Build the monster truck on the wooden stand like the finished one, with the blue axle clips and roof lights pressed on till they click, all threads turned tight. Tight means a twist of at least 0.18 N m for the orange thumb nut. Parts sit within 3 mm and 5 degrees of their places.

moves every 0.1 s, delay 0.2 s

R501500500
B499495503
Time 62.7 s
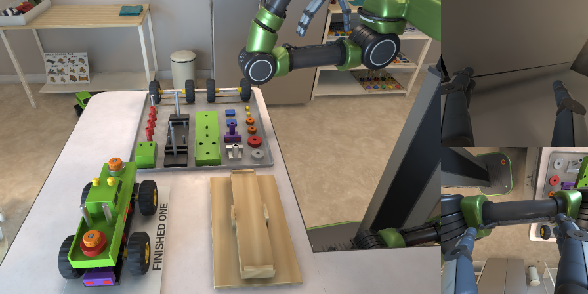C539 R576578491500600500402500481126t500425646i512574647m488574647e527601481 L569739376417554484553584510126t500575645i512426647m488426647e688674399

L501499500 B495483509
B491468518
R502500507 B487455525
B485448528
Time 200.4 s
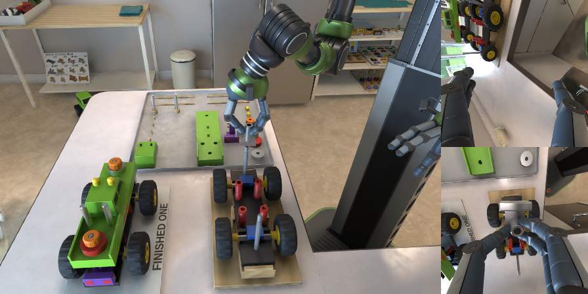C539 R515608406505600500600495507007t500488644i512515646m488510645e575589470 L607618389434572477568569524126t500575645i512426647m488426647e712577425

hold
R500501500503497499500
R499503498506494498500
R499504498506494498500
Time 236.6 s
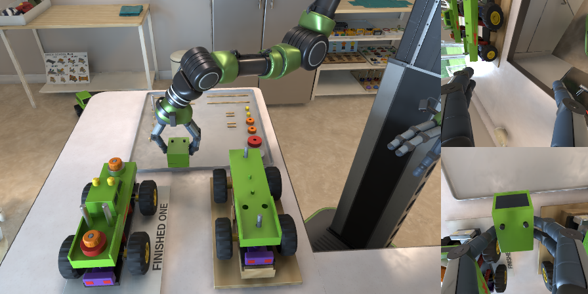C539 R473631415500600500600500506050t500467645i512534647m488534646e559584468 L607618389435572477568569524126t500575645i512426647m488426647e712577425

R547472464
R547473464
R546472464
R546472464
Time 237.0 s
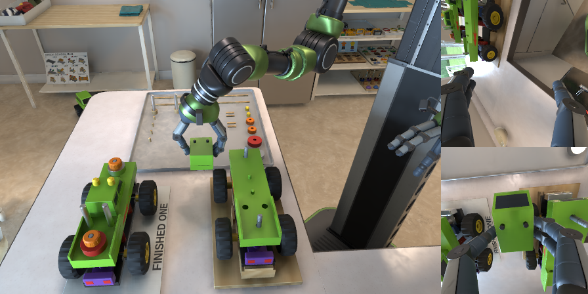C539 R490621403499600499600501507050t500467645i512534647m488534646e565585465 L607618389435572477568569524126t500575645i512426647m488426647e712577425

R546474464
R546485464
R543499467
R531514477
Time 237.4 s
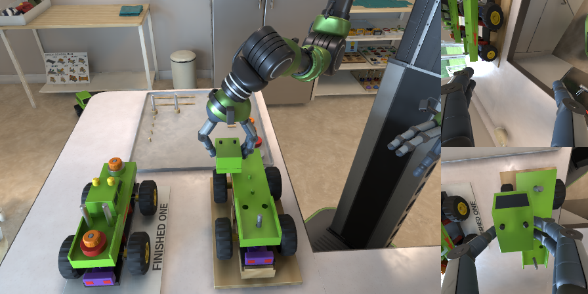C539 R506612390499600499600501507050t500467645i512534647m488534646e569584459 L607618389435572477568569524126t500575645i512426647m488426647e712577425

R517522488
R506519497
hold
hold
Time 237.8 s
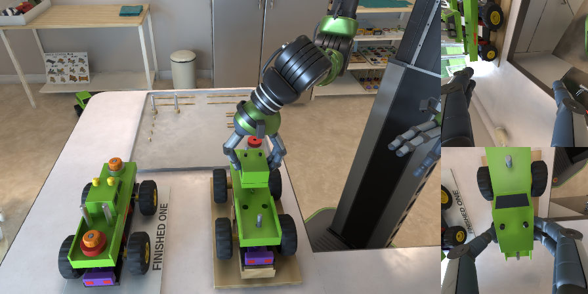C539 R518614380500600500600500507050t500467645i512534647m488534646e573584456 L607618388434572477568569524126t500575645i512426647m488426647e712577425

hold
hold
R501499501
hold
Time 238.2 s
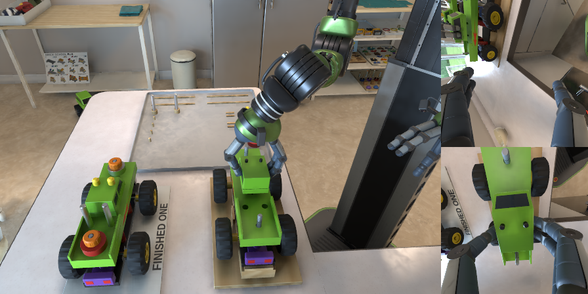C539 R518617380500600499600500507050t500467645i512534647m488534646e573584456 L607618389434572477568569524126t500575645i512426647m488426647e712577425

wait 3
R500499502
hold
hold
R498501501501500499500
R497502501501500498500
R496502500
R498502500501500499500
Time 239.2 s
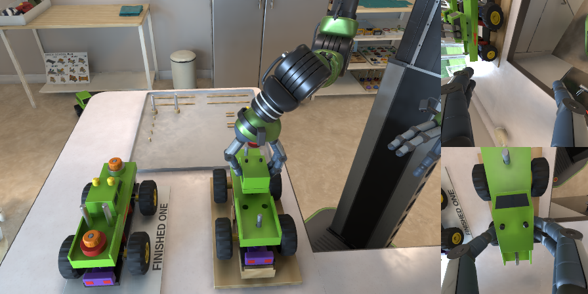C539 R518617380500600500600500507050t500467645i512534647m488534646e573584456 L607618389434572477568569524126t500575645i512426647m488426647e712577425

R499504500
R501506501
R501508502
R501508502
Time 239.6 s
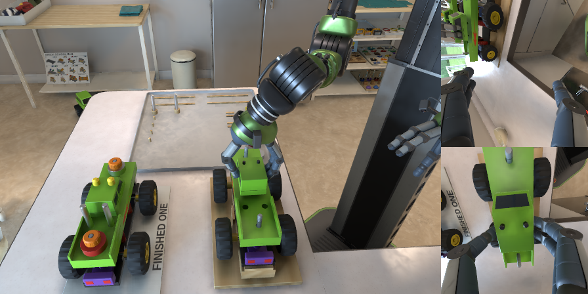C539 R517618380502600501600498507050t500467645i512534647m488534646e572583455 L607618388435572477568569524126t500575645i512426647m488426647e712577425

R500505502
hold
hold
Rt500516496i500485497m500486497
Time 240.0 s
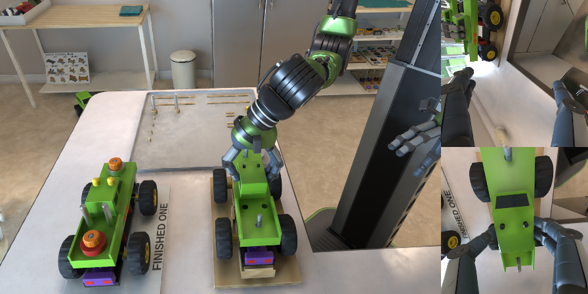C539 R517621380502600501600498507050t500467645i512534647m488534646e572583455 L607618388434572477568569524126t500575645i512426647m488426647e712577425

R500498502t500505499i500495499m500495499
Rt500499500i500501500m500501500
Rt500498500i500502500m500502500
Rt500497500i500503500m500503500
R501497502t500497500i500504500m500504500
R501485501i500503500m500503500
R500473502499501500500t500498500
R493466505493509498500t500498500
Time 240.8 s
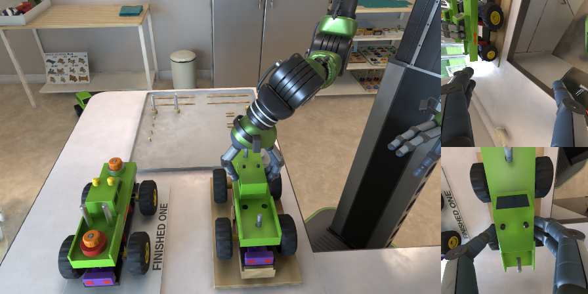C539 R517621380502600501600498507057t500463645i512537647m488537646e572583456 L607618388434572477568569524126t500575645i512426647m488426647e712577425

R486470510487519494500t500504501i500496500m500496500
R477484516480531491500t500512501i500488500m500488500
R471498521476539489500i500488500m500488500
R466507526474543488500t500512500i500488500m500488500
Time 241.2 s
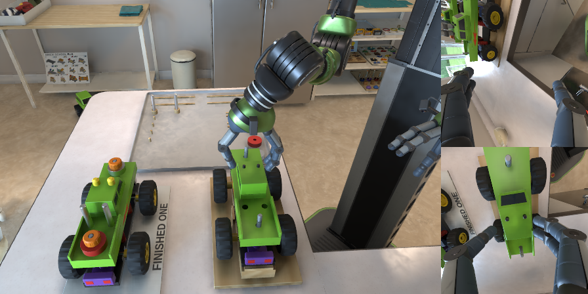C539 R515611381504600494600496498060t500462645i512539647m488539646e570583455 L607618388434572477568569524126t500575645i512426647m488426647e712577425

R464509529474545488500t500506500i500489500m500489500
R464509531475545489500t500506500i500495500m500495500
R464508534476546490500t500504500i500495500m500495500
R463507538476547490500t500504499i500497499m500498499
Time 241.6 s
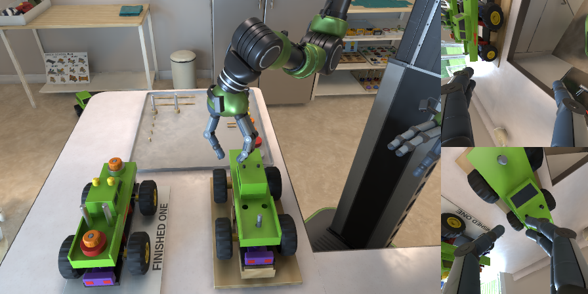C539 R504611388507592461586475455031t500476646i512524647m488524646e567585464 L607618389434572477568569524126t500575645i512426647m488426647e712577425

R463507542477547490500t500510497i500492498m500492498
R464507546477548489500t500504499i500497500m500498500
R465507551478548489500t500508497i500494498m500494498
R468507555479548489500t500495501i500503501m500502501
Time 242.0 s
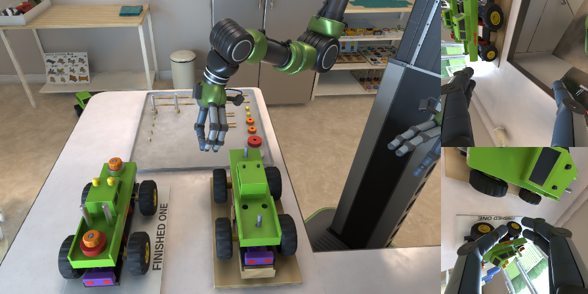C539 R490614400488577437546448428020t500482645i512519646m488519646e568589474 L607618389434572477568569524126t500575645i512426647m488426647e712577425

R472508559481547489500i500503501
R477509561482547489500t500494502
R481510563482546489500
R486511563483545490500
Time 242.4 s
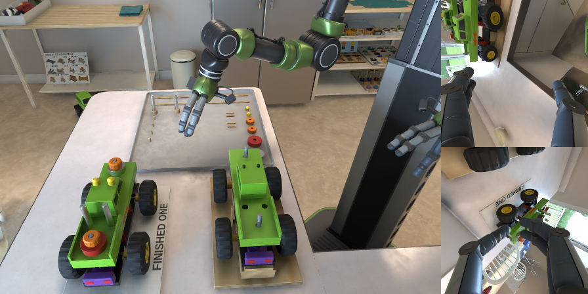C539 R477617418459563434495426433018t500482644i512517646m488517646e572591483 L607618389435572477568569524126t500575645i512426647m488426647e712577425

R490513564483545489500
R495514564484544489500
R500515565484544488500
R506517564485543488500
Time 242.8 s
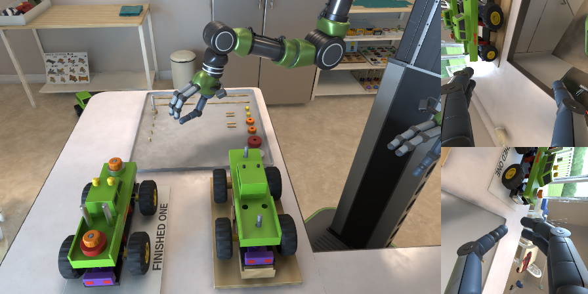C539 R470621444433558454450418470021t500480645i512519647m488519646e580593490 L607618389434572477568569524126t500575645i512426647m488426647e712577425

R511518563485543487500
R517519561485543487500
R522519559484544487500
R528520556484544486500
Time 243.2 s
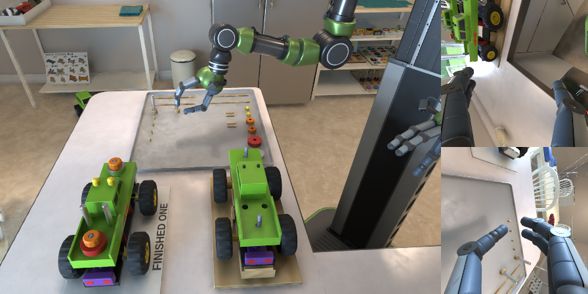C539 R471627464425562478435425510021t500480645i512519647m488519646e586593492 L607618389435572477568569524126t500575645i512426647m488426647e712577425

R533521553484544485500
R538522548483545484500
R542522544483545484500
R547522538482546483500
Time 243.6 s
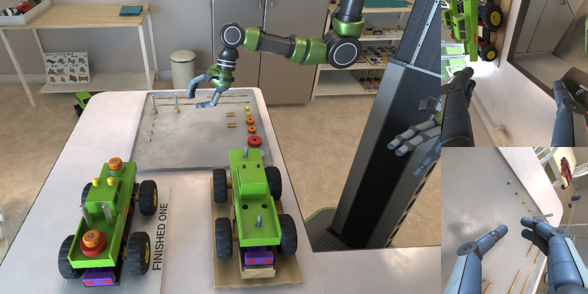C539 R480634485431573504442442558021t500480645i512519647m488519646e594593493 L607618389435572477568569524126t500575645i512426647m488426647e712577425

R551522533481546482500
R554520525480546481500
R555519518480545481500
R555517510479545480500
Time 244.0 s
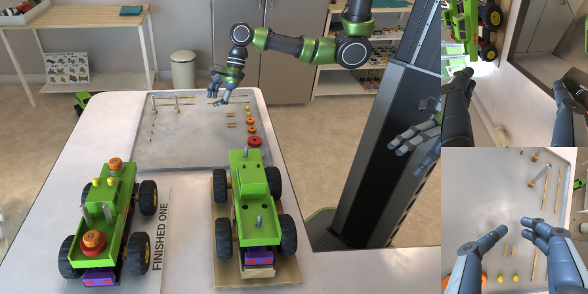C539 R496642500455587518475469592021t500480645i512519647m488519646e602593491 L607618389434572477568569524126t500575645i512426647m488426647e712577425

R553516503479543480500
R544514498482536483500
R534512496486528487500
R520508496491517492500
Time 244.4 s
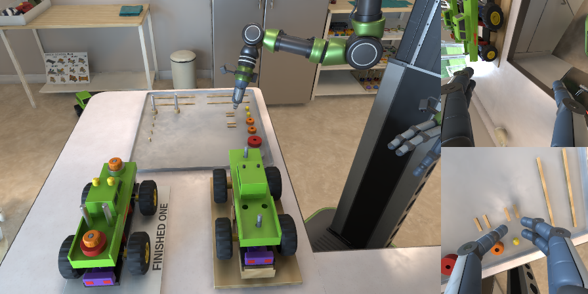C539 R516649504486599510524494597021t500480645i512519647m488519646e609592487 L607617389434572477568569524126t500575645i512426647m488426647e712577425

hold
hold
hold
hold
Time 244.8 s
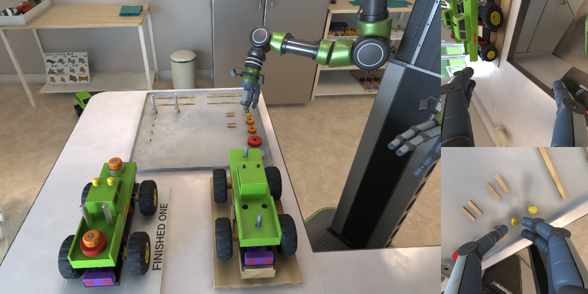C539 R525652503499600498548502588021t500480645i512519647m488519646e612591484 L607617389434572477568569524126t500575645i512426647m488426647e712577425

hold
R500500500
hold
hold
hold
R500500500
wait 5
R502506500
R504512499501500499500
R504516499
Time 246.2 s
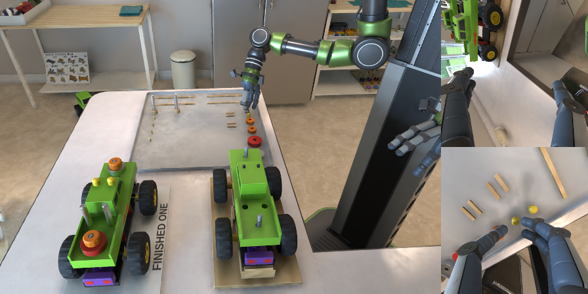C539 R525652503499600498548502588021t500480645i512519647m488519646e612591484 L607617389434572477568569524126t500575645i512426647m488426647e712577425

R503516499
hold
R501505500
hold
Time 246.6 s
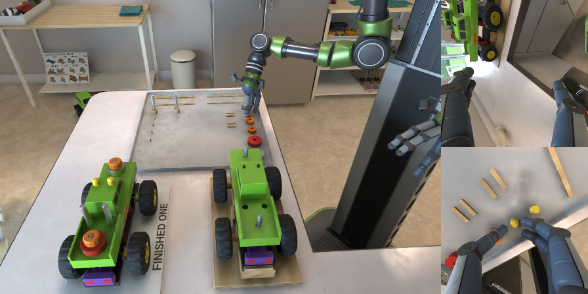C539 R527658502500600499548501588021t500480645i512519647m488519646e613591484 L607617389434572477568569524126t500575645i512426647m488426647e712577425

Rt500503500i500496500m500497500
R500500500t500504500i500495500m500496500
Rt500504500i500495500m500496500
Rt500504500i500495500m500496500
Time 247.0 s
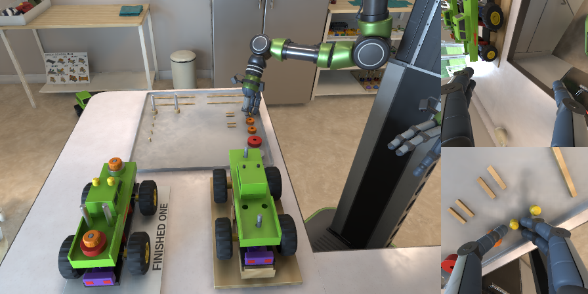C539 R527658502500600499548501588021t500481645i512518647m488518646e613590484 L607617389434572477568569524126t500575645i512426647m488426647e712577425

Rt500504500i500495500m500496500
Rt500504500i500495500m500496500
Rt500499500i500500499m500496500
Ri500500499m500496500
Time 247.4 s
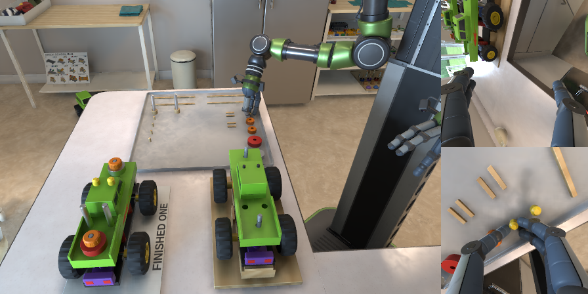C539 R527658502500600499548501588011t500485645i512513647m488513646e613591484 L607617389434572477568569524126t500575645i512426647m488426647e712577425

Rm500496500
Rm500495500
Rm500495500
Rt500507497i500495498m500497498
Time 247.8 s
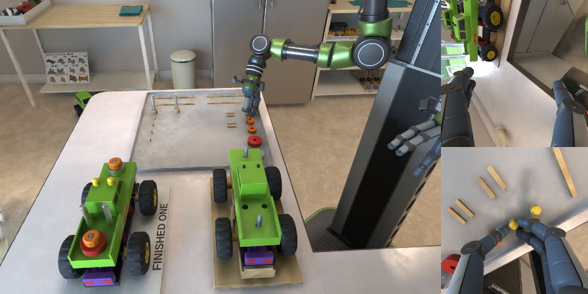C539 R527658502500600499548501588010t500484645i512513647m488509646e613591484 L607617389434572477568569524126t500575645i512426647m488426647e712577425

Rt500514494i500490496m500493496
Rt500518492i500485494m500490494
Rt500515493i500484493
Rt500512495i500482492m500494497
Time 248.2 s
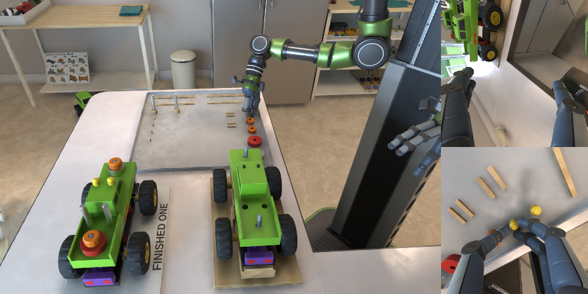C539 R527658502500600499548501588001t500489643i512513646m488502644e613591484 L607617389434572477568569524126t500575645i512426647m488426647e712577425

Ri500481492
hold
hold
hold
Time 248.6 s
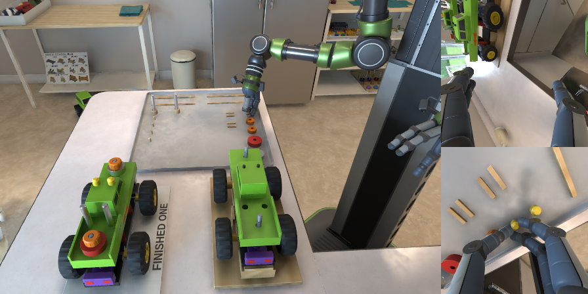C539 R527658502500600499548501588000t500490643i512514647m488498642e613591484 L607617389434572477568569524126t500575645i512426647m488426647e712577425

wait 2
R499492493500499500500
R498483483500497501500
R497476467501494501500
R496474454502492500500i500480491
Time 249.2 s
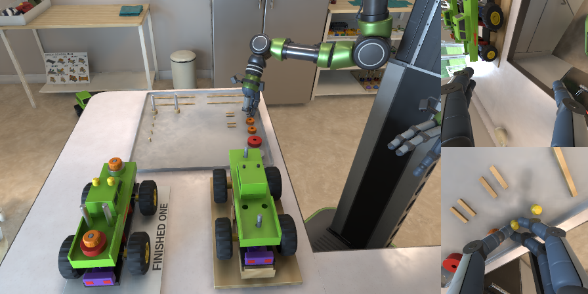C539 R526657501500600499547501588000t500490643i512514647m488498642e613590484 L607617389434572477568569524126t500575645i512426647m488426647e712577425

R495473445502491500500
R494473442502490500500
R494473441501490500500
R494473441501490500500
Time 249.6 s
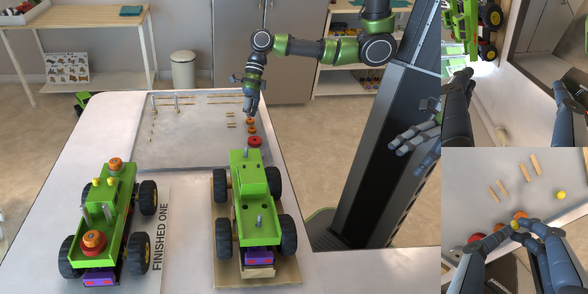C539 R525647483500600502537498593000t500490643i512513647m488498642e617590491 L607618389434572477568569524126t500575645i512426647m488426647e712577425

R494473441501490500500
R494473441501490501500
R494473441502490501500
R494473441502490501500
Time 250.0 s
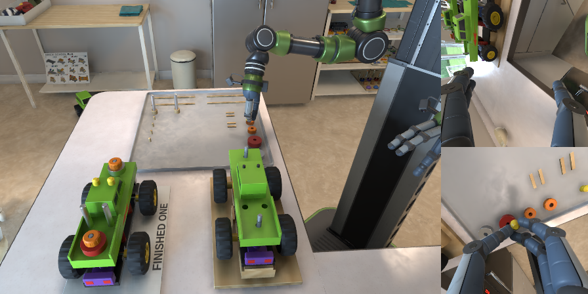C539 R523639465499600505527496596000t500490643i512513647m488498642e613591497 L607617389434572477568569524126t500575645i512426647m488426647e712577425

R494473441501490500500t500511496i500480490
R495473442501490500500
R495473442501490500500
R495473442502491501500
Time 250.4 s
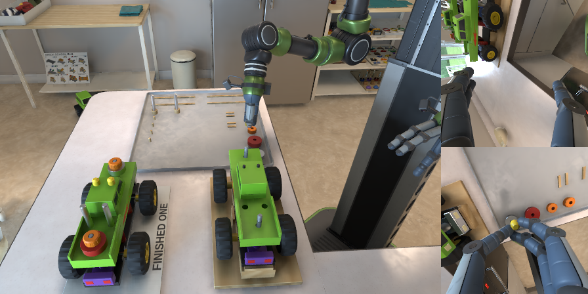C539 R521628441498600508513493599000t500489644i512513646m488498642e596593496 L607618389434572477568569524126t500575645i512426647m488426647e712577425

R495473442502491501500
R495473442501490501500
R495473442501490500500
R495473442501490500500
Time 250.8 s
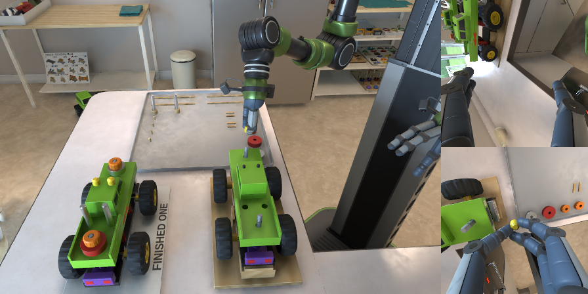C539 R519619420495599510502490599000t500489644i512513646m488498642e582593485 L607618389435572477568569524126t500575645i512426647m488426647e712577425

R495472442502490501500
R495473442502490501500
R495475442501490501500
R495481445501491501500
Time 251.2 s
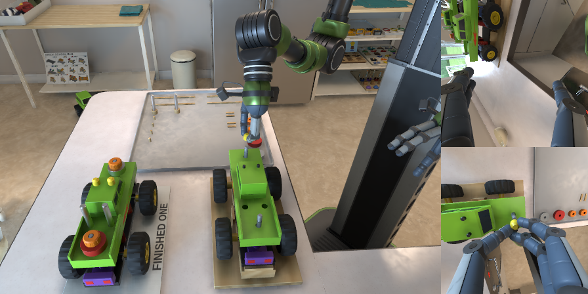C539 R517609400493599512490487599000t500489644i512513646m488498642e570588469 L607618389435572477568569524126t500575645i512426647m488426647e712577425

R497496459501493501500
R499510475500496501500
R500514490
hold
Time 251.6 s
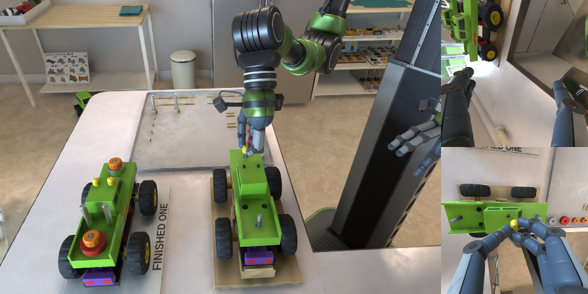C539 R515606384492599513481485597000t500489644i512513646m488498642e565582458 L607618388435572477568569524126t500575645i512426647m488426647e712577425

hold
hold
hold
hold
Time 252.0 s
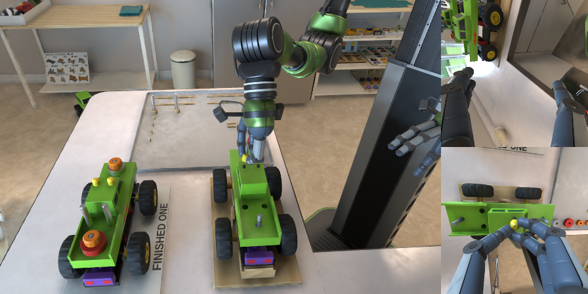C539 R515609383491599512481486597000t500489644i512513646m488498642e565582457 L607618389434572477568569524126t500575645i512426647m488426647e712577425

hold
R499502502498500498500
R499505504496500496500
R498508504496500496500
R499510504497500497500
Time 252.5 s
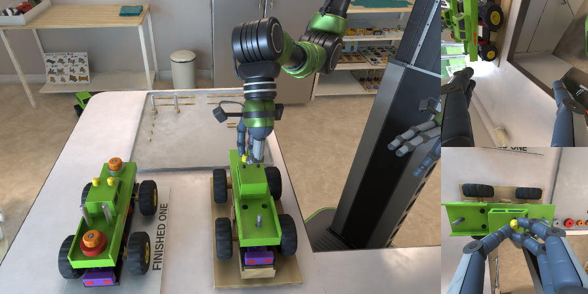C539 R515609383491599512481487597000t500489644i512513646m488498642e565582458 L607618388435572477568569524126t500575645i512426647m488426647e712577425

R500510502
R500508502
R500504501i500479490
R501502501
